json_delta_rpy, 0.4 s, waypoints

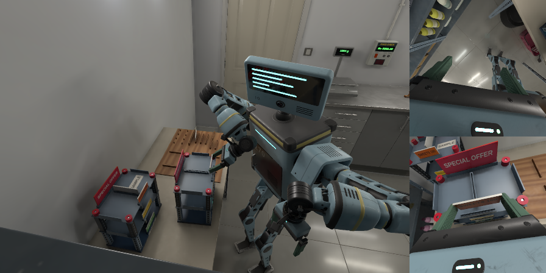R 366 -56 310, 67 -37 -65, -49 -87 0, 99. L 286 393 316, 0 0 -100, 0 -100 0, 110. Base. Camera 694 672 1032, -30 -76 -58, -93 37 0

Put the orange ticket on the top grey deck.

{"right": {"position": {"x": -5.5, "y": 16.2, "z": -14.4}, "rotation": {"roll": 0.2, "pitch": 0.2, "yaw": 0.2}, "grip": 0.81}, "left": {"position": {"x": 0.4, "y": -0.8, "z": 0.6}, "rotation": {"roll": -0.1, "pitch": -0.1, "yaw": -0.1}}}
